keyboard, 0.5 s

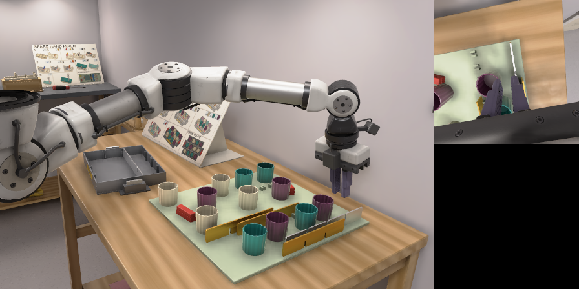R 298 370 783, 16 98 12, 59 0 -80, 16. Base. Camera 467, 1 32 95, 100 -3 0

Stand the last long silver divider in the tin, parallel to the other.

> d13 f15 s7 i1 e2
